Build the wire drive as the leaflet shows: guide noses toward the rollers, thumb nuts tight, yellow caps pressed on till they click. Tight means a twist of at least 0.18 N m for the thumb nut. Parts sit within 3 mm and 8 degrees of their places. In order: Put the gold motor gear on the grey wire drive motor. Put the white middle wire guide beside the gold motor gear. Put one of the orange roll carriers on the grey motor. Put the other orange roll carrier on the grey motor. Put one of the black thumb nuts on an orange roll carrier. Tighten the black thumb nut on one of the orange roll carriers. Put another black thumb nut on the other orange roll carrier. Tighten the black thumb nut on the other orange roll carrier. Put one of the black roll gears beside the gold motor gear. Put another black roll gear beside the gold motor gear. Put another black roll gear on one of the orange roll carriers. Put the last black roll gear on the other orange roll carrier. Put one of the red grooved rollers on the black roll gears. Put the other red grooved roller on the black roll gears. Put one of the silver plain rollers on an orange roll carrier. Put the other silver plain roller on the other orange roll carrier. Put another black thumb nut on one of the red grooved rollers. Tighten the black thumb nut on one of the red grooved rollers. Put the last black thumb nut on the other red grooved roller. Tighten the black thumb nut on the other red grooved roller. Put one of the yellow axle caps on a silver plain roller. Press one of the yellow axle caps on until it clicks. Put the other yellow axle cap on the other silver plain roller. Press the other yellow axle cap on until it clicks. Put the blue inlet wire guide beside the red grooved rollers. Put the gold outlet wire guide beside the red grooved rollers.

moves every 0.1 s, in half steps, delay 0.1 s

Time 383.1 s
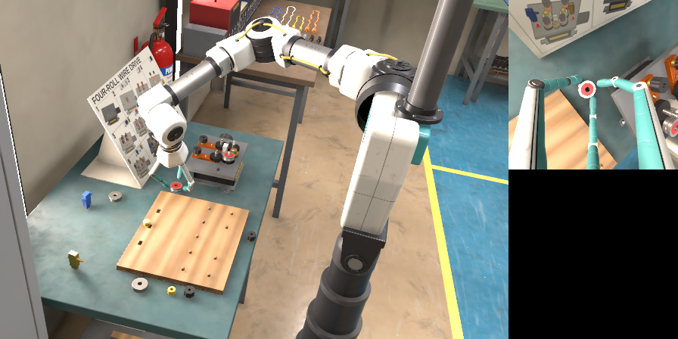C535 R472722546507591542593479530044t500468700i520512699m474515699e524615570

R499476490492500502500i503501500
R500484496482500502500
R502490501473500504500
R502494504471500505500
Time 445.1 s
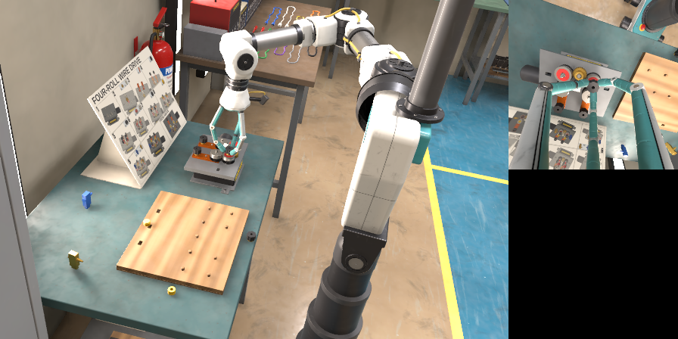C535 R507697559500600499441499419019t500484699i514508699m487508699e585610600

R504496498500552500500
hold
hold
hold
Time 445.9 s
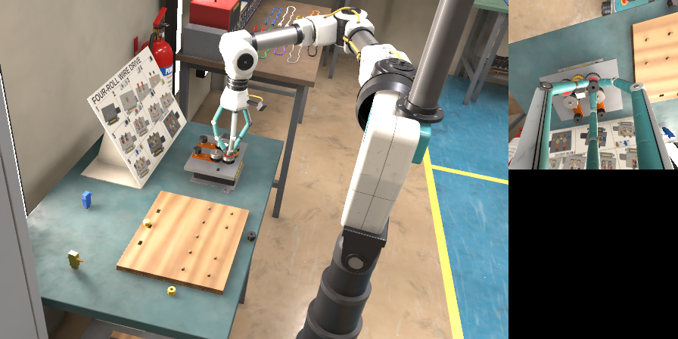C535 R508697559499600499419499442022t500483699i515509700m485509700e585609600

Rt500498500i501500500m499500500
R501498498t500498500i502500500m499500500
Rt500497500i502501500m498501500
Rt500499500i503501499m498501499
hold
Rt500499500i502501500m498501500
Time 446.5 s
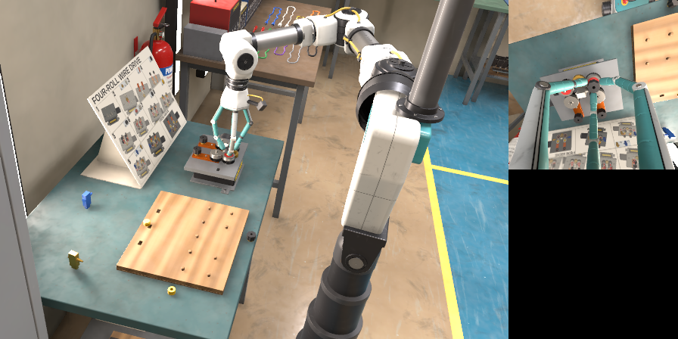C535 R508697559500600499419499442028t500480699i518510699m483511699e585609600

Rt500498501
R500498496502478501500
R502496497502436501500m499500500
R502496497502396501500t500499500
R502496497502374501500
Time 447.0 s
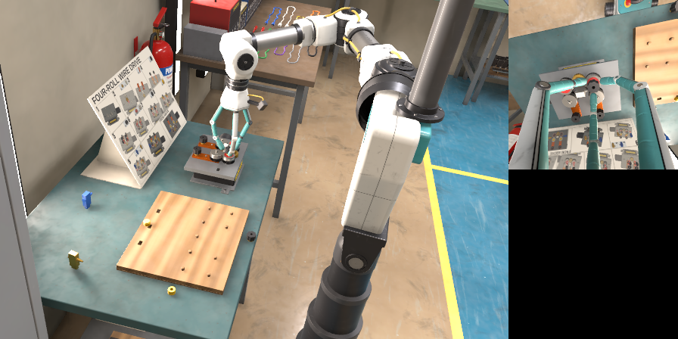C535 R507697559499600499431499428031t500478700i519511699m481511699e585609600

R501498498502366501500
R501498498502364501500e506496502
R501498498502362501500
R500496496501362503500
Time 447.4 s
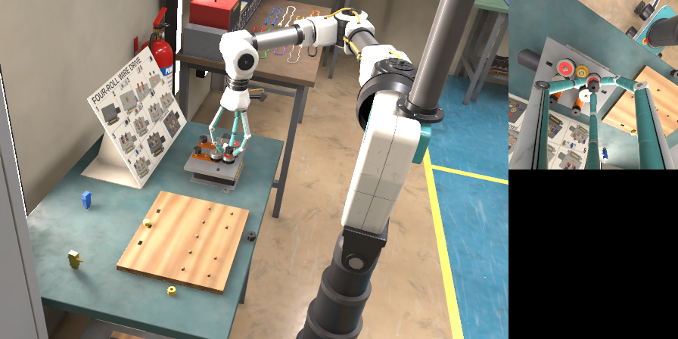C535 R508697559499600500490500401032t500477700i519511699m481511699e585610600

R500496496501362503500
R502498497502362501500
R501498498502362501500e506498502
R501498498502362501500
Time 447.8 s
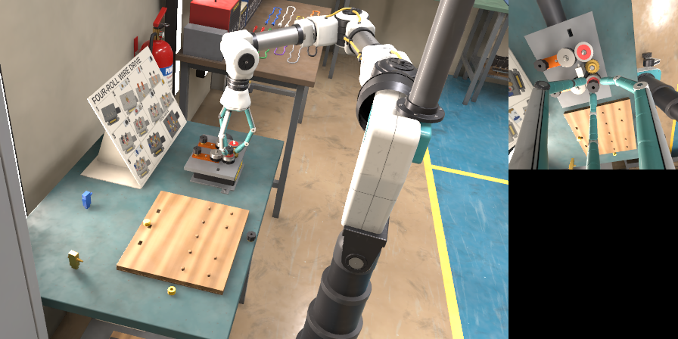C535 R508697559499600499563500422032t500477700i519511699m481511699e586610600

R501498498502362501500
R502498497501362503500
R502498497501362503500
R500496496501362503500e506498502
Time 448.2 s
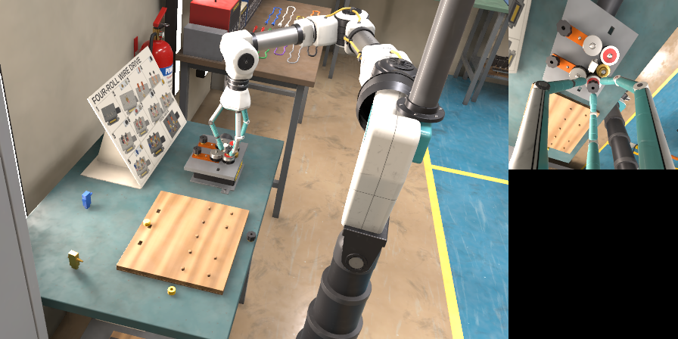C535 R508697559499600499599501489032t500477700i519511699m481511699e586609600

R499496497502362501500
R499496497502362501500
R501498498502362501500
R502498497502362501500e506500502
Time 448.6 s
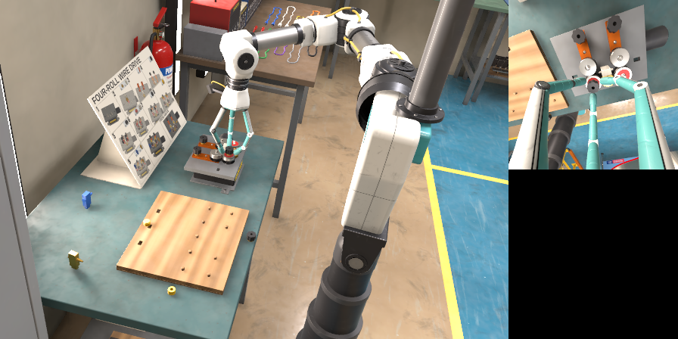C535 R507697559499600499578502562032t500477700i519511699m481511699e585609600

R504498498502362501500
R502498497502362501500
R502498497500362500500e503496502
R501498498500362500500
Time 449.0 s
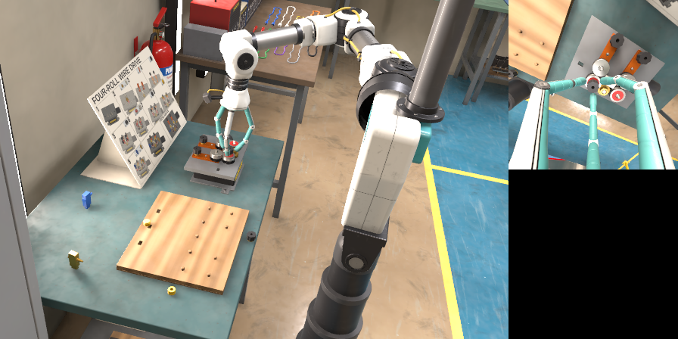C535 R508697559500600499512501599032t500477700i519511699m481511699e585609600

R501496498501362503500
R500496496501362503500
R500498496501362503500
R500498496502362501500e502498501
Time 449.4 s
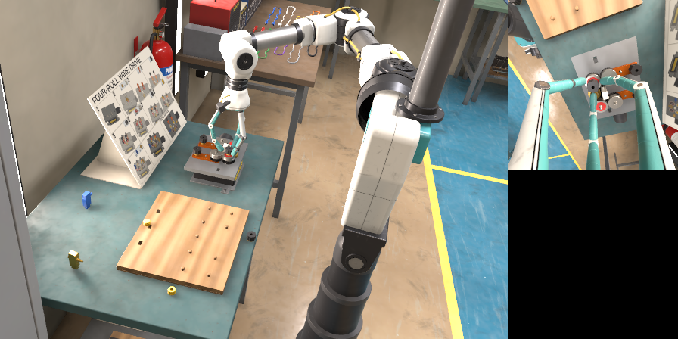C535 R508697559500600499431501573032t500477700i519511699m481511699e585609600

R501498498502362501500
R501498498502362501500
R501496498502386501500
R502498497502428501500
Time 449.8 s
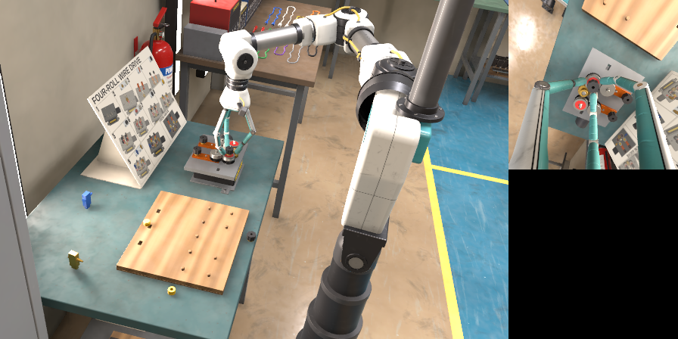C535 R507697559500600499400500503032t500477700i519511699m481511699e585609600

R502498497
R502498497
hold
hold
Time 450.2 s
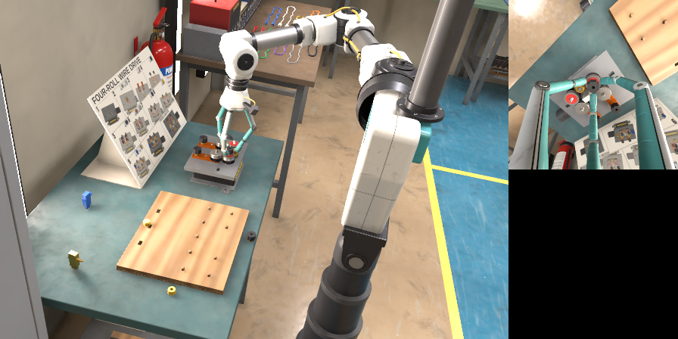C535 R507697559499600500402499481032t500477700i519511699m481511699e585609600

Rt500503500i498499500m502499500
Rt500505500i496498500m504498500
Rt500505500i496498500m504498500
Rt500505500i496498500m504498500
Rt500501500i496498500m504497500
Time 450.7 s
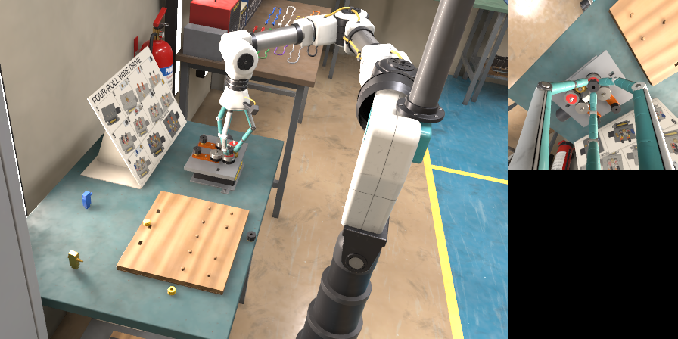C535 R507697559499600500402499481024t500482700i516509699m484509699e585609600

Ri500500499
Rt500506498i495497498m505497498
Rt500513496i487492495m512493495
Rt500514495i484491494m514492494
R500496496
R500496496500506500500t500512496
R500496496500542500500
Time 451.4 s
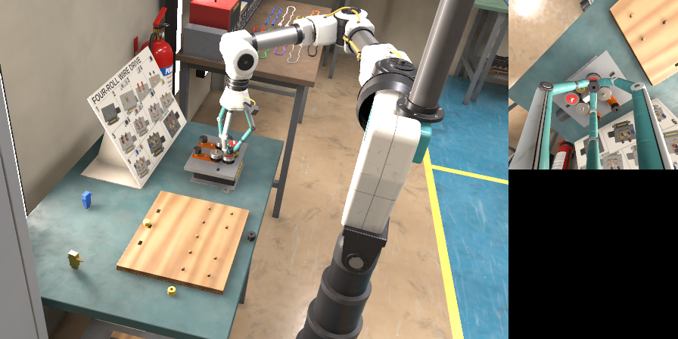C535 R508697559499600500402499482020t500484699i515508699m487508699e585609600

R499496497498584499500i486492495e502496501
R499496497498618499500
R499496497498632499500
R500496496500636500500i484493494m513490494
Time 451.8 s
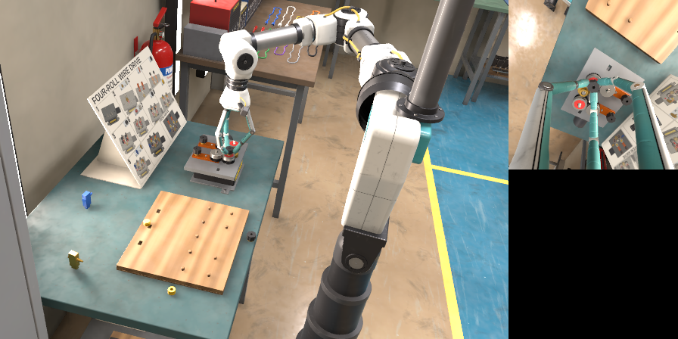C535 R508697559500600499404500527019t500484699i515507699m487509699e585609600

R500496496500638500500t500514495i481492493m515489493
R499496497500638500500t500516495i479491493m517488493
R499496497500638500500m518487492e506498502
R501496498500638500500t500517494i480491492m520487491
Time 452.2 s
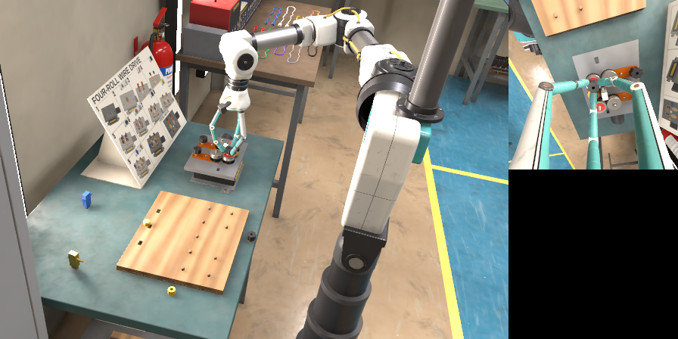C535 R507697559500600499450501587019t500484699i514507699m487508699e585609600

R501496498500638500500
R501496498498638499500
R501496498498638499500
R501496498498638499500e506498502
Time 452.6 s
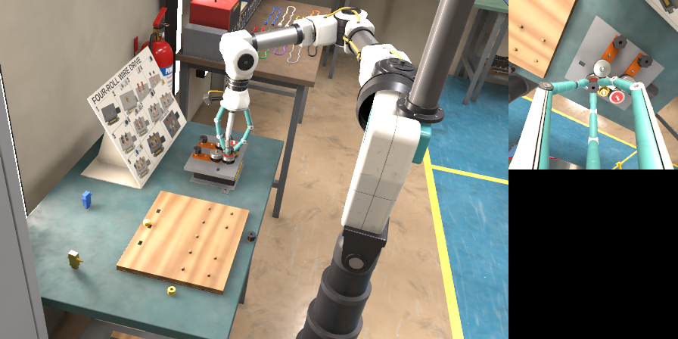C535 R507697559499600499525501597019t500484699i514508699m487508699e585609600

R501496498500638500500
R501496498500638500500
R502496497500638500500
R501496498500638500500
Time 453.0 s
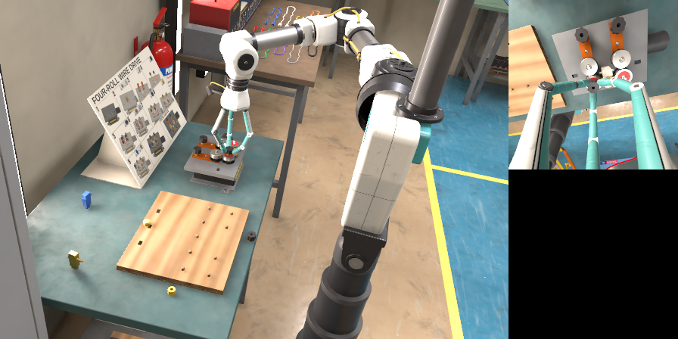C535 R507697559499600499591501542019t500484699i514508699m486508699e585609600

R501496498499638497500e502498501
R501496498498638499500
R502496497498638499500
R502498497500638500500
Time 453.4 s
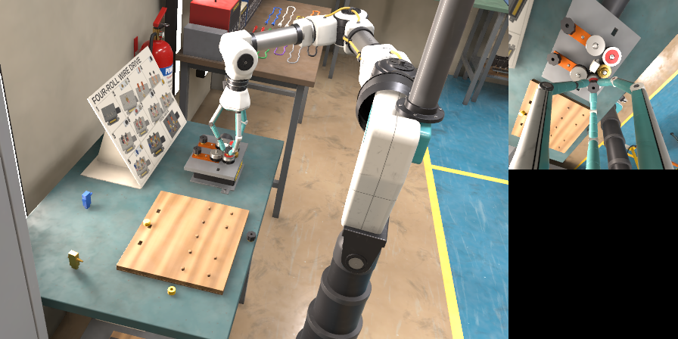C535 R507697559499600499594501466019t500485699i514508699m487508699e585609600

R502496497501638498500
R502496497501638498500e502500501
R502496497498638499500
R502496497498638499500t500515495i479491492
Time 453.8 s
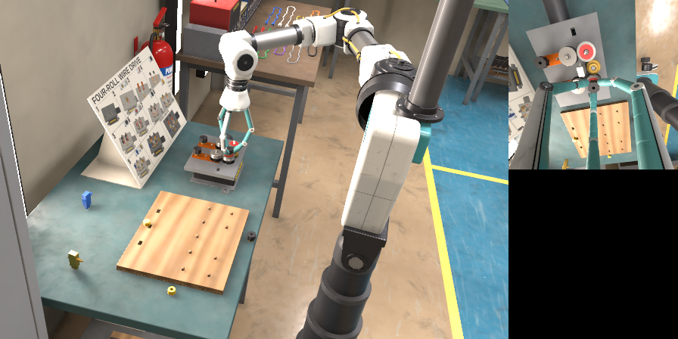C535 R507697559500600500552500414019t500485699i514508699m487508699e585610600

R502496497500638500500
R502496497500638500500e504498500
R500498496500638500500
R500496496498638499500
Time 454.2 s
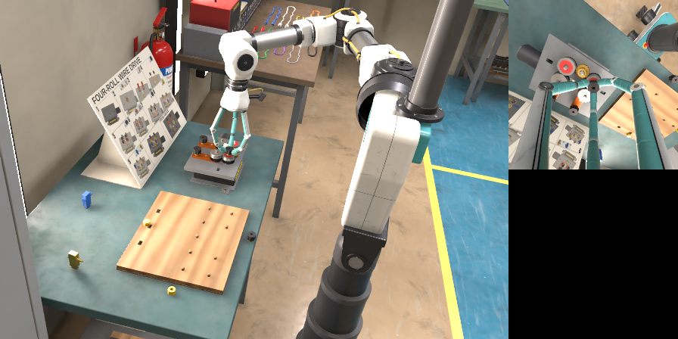C535 R508697559500600500477500403019t500484699i514508699m487508699e585610600

R499496497498632499500
R499496497500596500500
hold
R499496497500520500500
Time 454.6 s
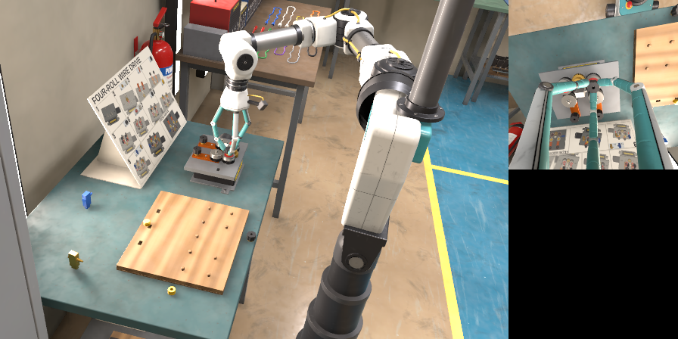C535 R508697559500600499421499438019t500484699i514508699m487508699e585610600

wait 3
Rt500508498i489496497m510493496
Rt500501500i500500501m500500501
Rt500499500i501500500m499500500
Rt500499499i501501499m499501499
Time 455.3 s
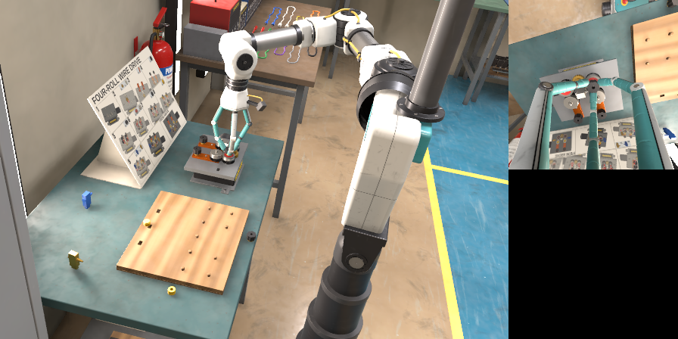C535 R507697559500600499418499442022t500483699i516508700m486509700e585610600

R502498497t500499499i501501499m498501499
Rt500498500i501502500
Rt500498500i502502500m497502500
hold
R502498497502476501500t500499500
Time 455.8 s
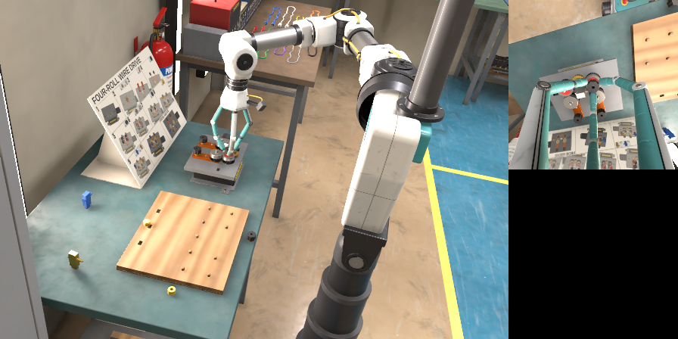C535 R507697559500600499419499442027t500480699i517510699m483510699e585610600

R502498497502436501500t500499500m499500500e506496502
R502498497502396501500m499500501
R501496498500374500500t500499501
R501498498500364500500
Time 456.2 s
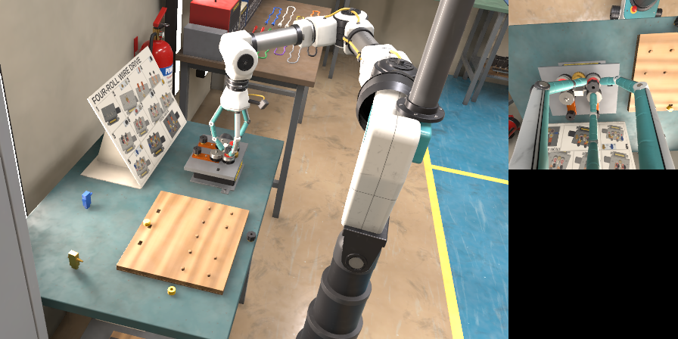C535 R507697559499600500445499416031t500478699i519511699m481511699e585610600

R501498498500362500500e506498502
R502498497499362502500i501501500
R502498497499362502500
R501496498501362503500
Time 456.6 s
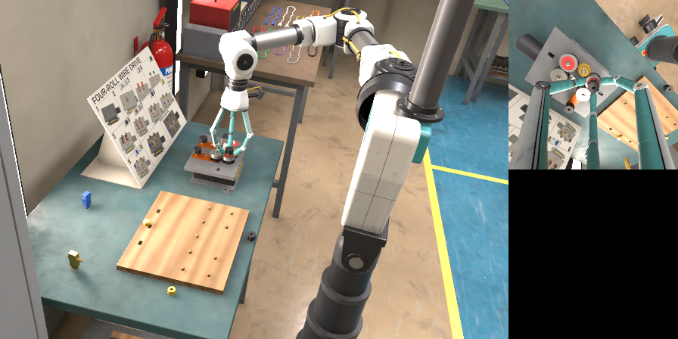C535 R507697559500600499519499402032t500478700i519511699m481511700e585610600

R501498498501362503500e504498500
R501498498502362501500
R500498496502362501500
R500496496502362501500
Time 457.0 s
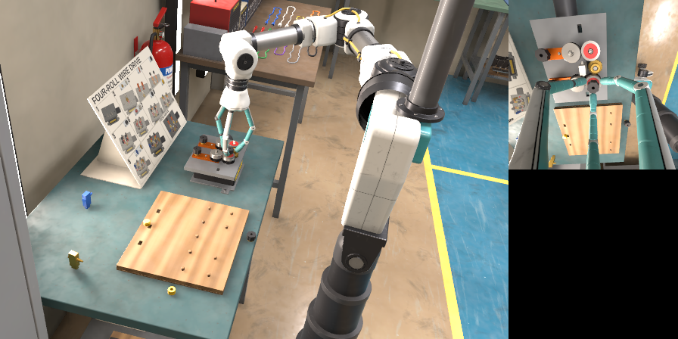C535 R508697559500600499577499436032t500478700i520512699m481511700e585609600

R502498497499362502500
R502496497499362502500e504498500
R501496498499362502500
R501496498502362501500
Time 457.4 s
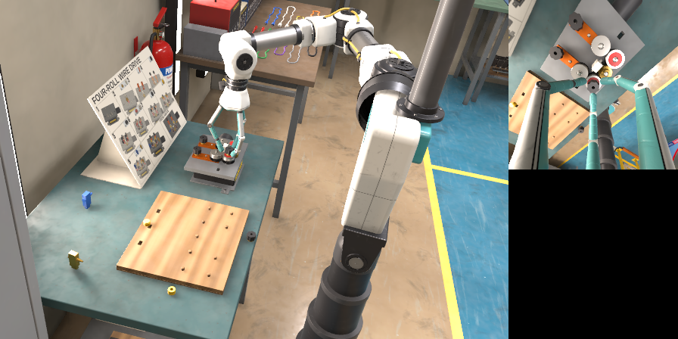C535 R508697559500600499598500518032t500478700i520512699m481511700e585609600

R502498497502362501500
R502498497502362501500
R502498497499362502500e504498500
R499498497499362502500
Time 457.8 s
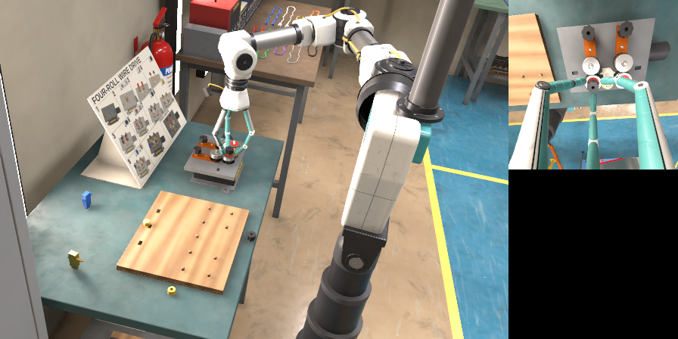C535 R508697559500600499564500576032t500478700i520512699m481511700e585610600

R499498497499362502500
R502498497500362500500
R502498497500362500500
R502498497502362501500e506498502
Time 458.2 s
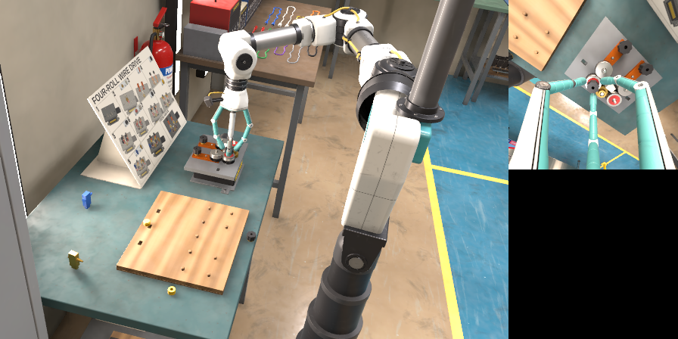C535 R507697559501600499482501598032t500478700i520512699m481511700e584609600

R501496498501362503500
R501496498501362503500
R502498497500362500500
R502498497500362500500e502496501
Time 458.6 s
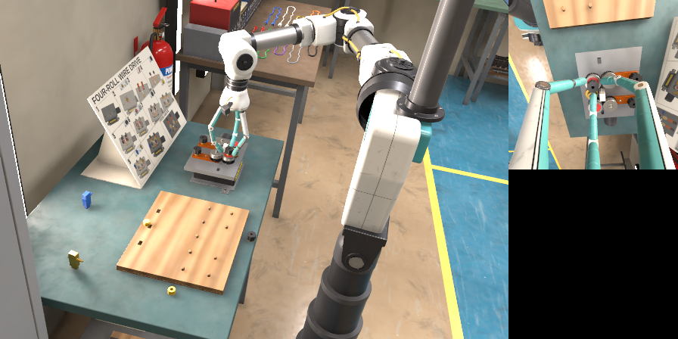C535 R507697559500600500424500565032t500478700i520512699m481511700e585609600

R500498496500362500500
R499496497500386500500
R502496497500428500500
R501498498500466500500
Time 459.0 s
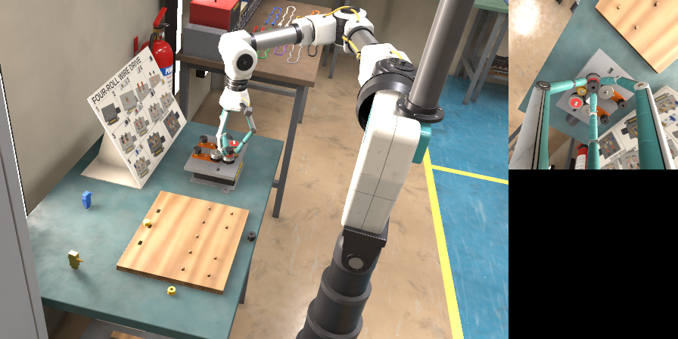C535 R507697559500600500401500489032t500478700i520512699m481511700e584609600

hold
hold
hold
Rt500504500i498499500m503498500
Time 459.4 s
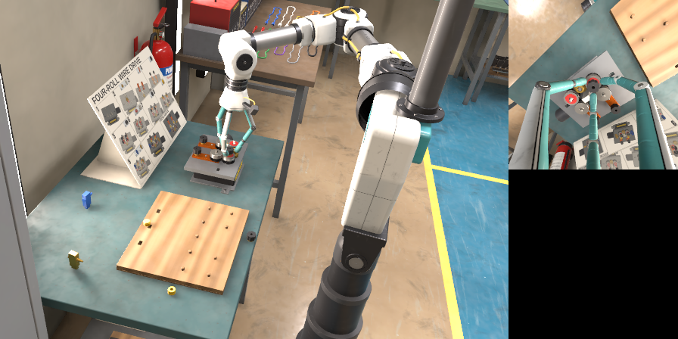C535 R507697559500600499402500480032t500478700i520512699m481511700e584609600

R502496497t500506500i496498500m505497500
Rt500506500
Rt500506500i496498501m505497500
Rt500501499i497498500m500500499
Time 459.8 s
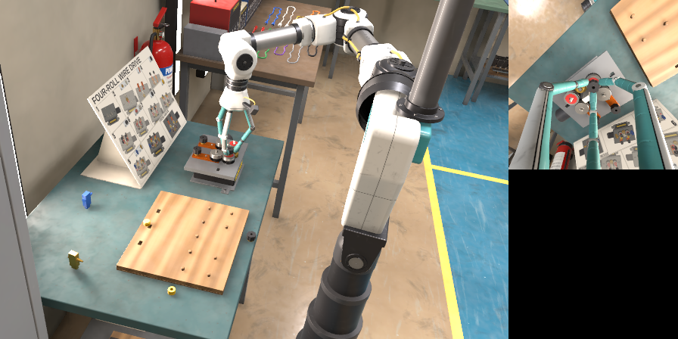C535 R508697559500600499402500480023t500483700i516510699m484509700e584609600

Rt500500499i496497500m500500499
Rt500509497i493495497m509495497
Rt500514496i488493495m516491495
Rm515491495
Rt500514495i486492494m516490494
R500496496500508500500t500513496i486491494
R500496496500544500500
